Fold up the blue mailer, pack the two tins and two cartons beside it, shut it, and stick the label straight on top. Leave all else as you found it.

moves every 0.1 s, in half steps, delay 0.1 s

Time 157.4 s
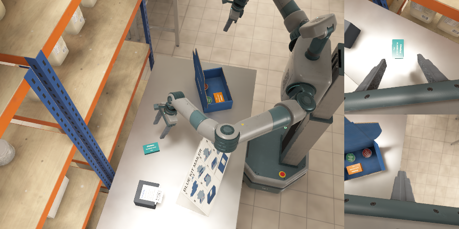C558 R566825597475597507526500597000e631780660 L461868451459590485464499593086e543788398

L438574451497520507500
hold
hold
hold
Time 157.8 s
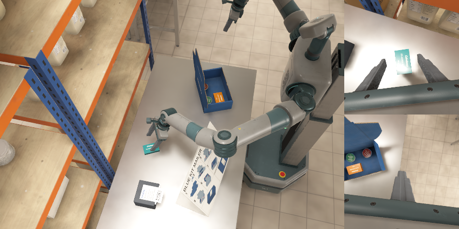C558 R566825597475597507526500597000e631780660 L450882442455589489477500597086e543796397

hold
hold
hold
hold
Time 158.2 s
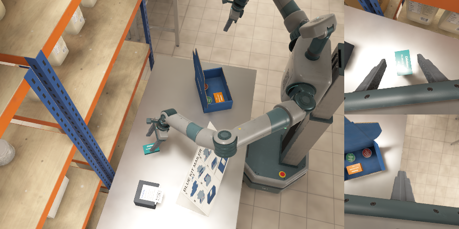C558 R566825597475597507526500597000e631780660 L450882442454588489477500597086e543796396

L501498502
L502498503
hold
L503498501
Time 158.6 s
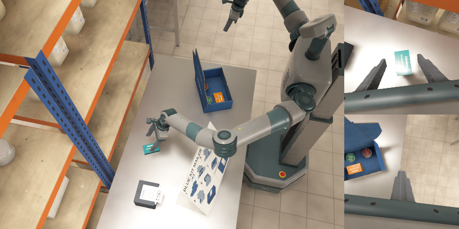C558 R566825597475597507526500597000e631780660 L450882442454588489477500597086e543796397

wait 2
L503538498
L503576498
L503598498
L502588499
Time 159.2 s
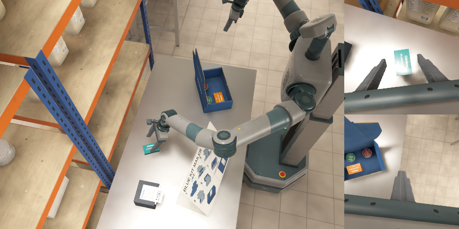C558 R566825597475597507526500597000e631780660 L450887442455588489477500597086e542799397

L503562501
L503540501
L503520501
hold
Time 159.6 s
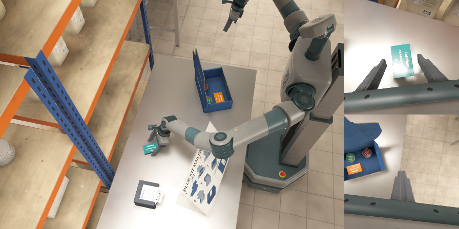C558 R566825597475597507526500597000e631780660 L450900442454588489477500597086e541806399

hold
hold
L503498501500500500460
L503498501500500500460
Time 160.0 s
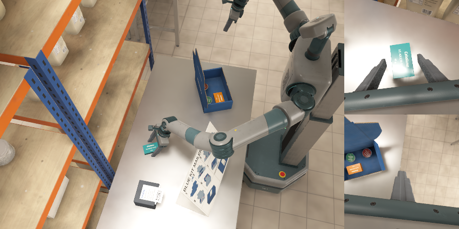C558 R566825597475597507526500597000e631780660 L450901442454588489477500597086e541806399

L503498501500500500460
L502498499500500500460
L502498499500500500490
L502498499500500500490
L502498499500500500490
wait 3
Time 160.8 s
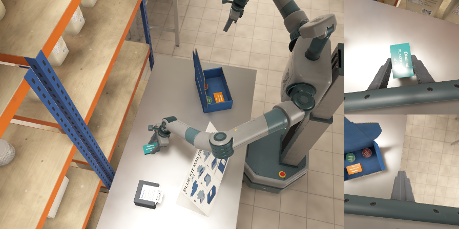C558 R566825597475597507526500597000e631780660 L450901442454588489477500597053e541806400

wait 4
L503496498
hold
hold
hold
L503464501
L508430502
L537406510501506497500
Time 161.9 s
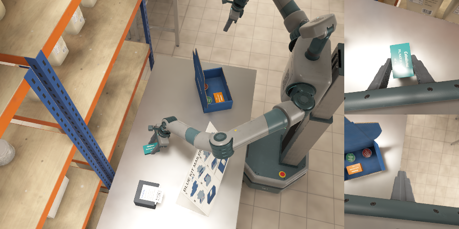C558 R566825597475597507526500597000e631780660 L450900442455588489477500597053e541806399

L572402522501512495500e526436458
L599404528499516491500e532436452
L611406533499518491500
L614408533500520488500
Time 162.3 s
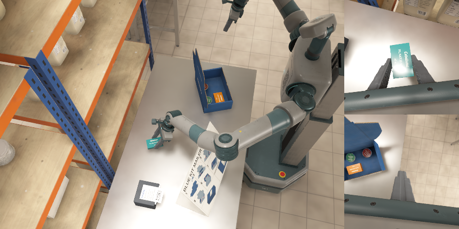C558 R566825597475597507526500597000e631780660 L458885444455589492482500598053e545796392

L614410533500520488500
L614408533500520488500
L614408533500518488500
L614408533500518488500
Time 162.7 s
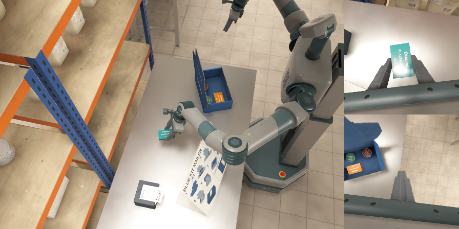C558 R566825597475597507526500597000e631780660 L476870450459591496493501600053e551788384

L614408533500520488500e528452481
L614408533498520489500
L614408533499520491500
L615408535499520491500
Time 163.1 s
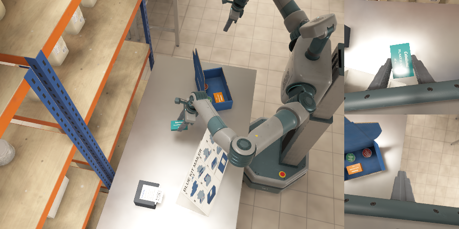C558 R566825597475597507526500597000e631780660 L495855455464593500504501600053e557781380

L614408533500518488500
L614408533500518488500e519452500
L614408533500518488500e519446505
L614408533500520488500e519446507
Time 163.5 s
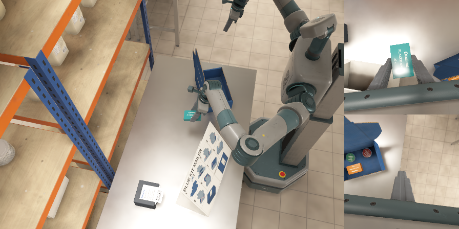C558 R566825597475597507526500597000e631780660 L513840461469595504514501599053e561774378

L609412532500520488500e516448511
L580438524
L546466514
L518488506
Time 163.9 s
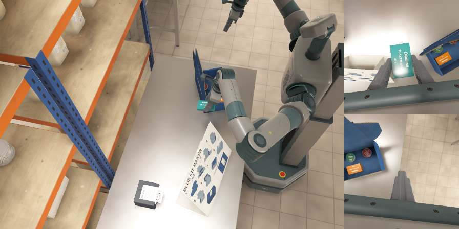C558 R566825597475597507526500597000e631780660 L531826467474596507525500597053e565765379

hold
hold
hold
B499498502
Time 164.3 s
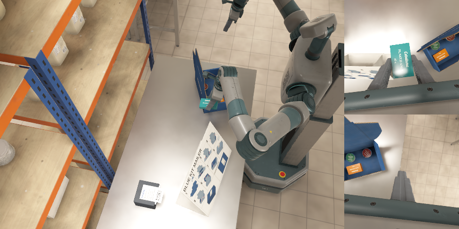C558 R566825597475597507526500597000e631780660 L532825467476597507525500597053e564764379

B494491508
B488481518
B482470527
B477461535
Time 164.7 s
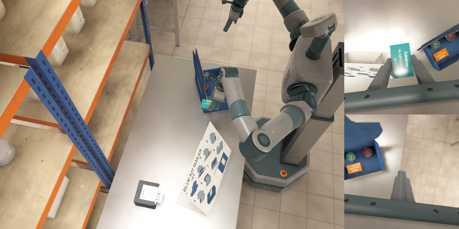C558 R566825597475597506523500597000e630780662 L535826466476597507523499597053e571764379

B472453542
B469447547
B467443551
B466441553
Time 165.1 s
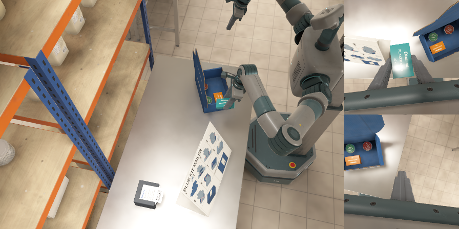C558 R572825600474597503512500599000e627780671 L556825467475597503512500599053e600764384

B466441553
B468443551
B470448547
B473454542
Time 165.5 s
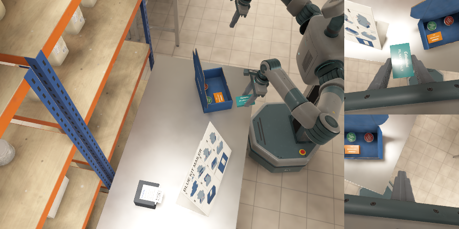C558 R577825606474597499495500600000e619780686 L584825471474597499495500600053e646765399

B477462535
B482471527
B488481517
B495492508
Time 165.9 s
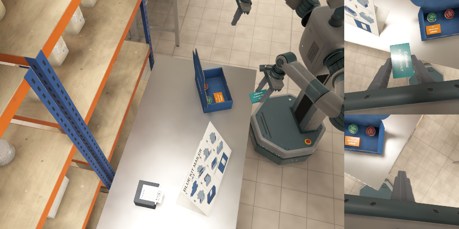C558 R580825609475597496485500599000e614780692 L599825476475597496485500599053e665765408

hold
hold
hold
hold
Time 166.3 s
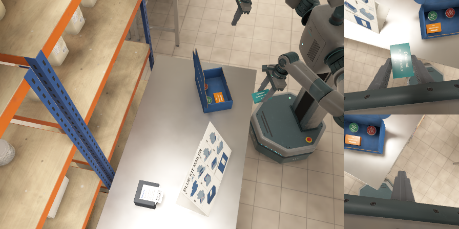C558 R579825608475597496485500599000e614780691 L600826475475597497484500599053e665765408

hold
hold
hold
hold
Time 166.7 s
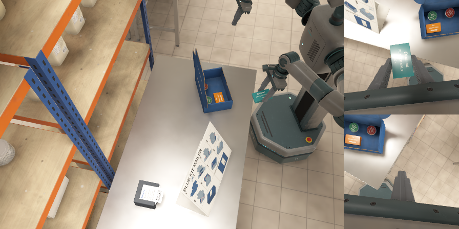C558 R580825609474597496485500599000e614780692 L600825476475597496485500599053e666764408

hold
hold
hold
L481520538497478502500
